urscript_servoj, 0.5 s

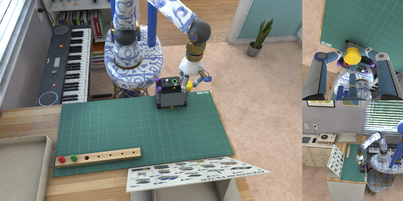R joints 0 15 41 98 -11 70 139, 413 238 210, 2 1 -100, -11 -99 -1, 37, tips 0 -27 146, 23 13 146, -23 13 146. Torso joints 515. Base. Camera 959 6 873, -59 9 -81, 12 99 2
servoj([-0.0010, 0.2574, 0.7106, 1.7151, -0.1841, 1.2158, 2.4327])
rq_move(188)
set_thumb([0.000, -0.027, 0.146])
set_index([0.023, 0.013, 0.146])
set_middle([-0.023, 0.013, 0.146])
set_torso([0.515])
set_base([0.000, 0.000, 0.0000])

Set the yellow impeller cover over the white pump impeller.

servoj([0.1623, -0.0618, 0.6585, 2.0106, 0.0376, 1.1780, 2.1575])
rq_move(214)
set_thumb([0.000, -0.017, 0.143])
set_index([0.009, 0.006, 0.141])
set_middle([-0.009, 0.006, 0.141])
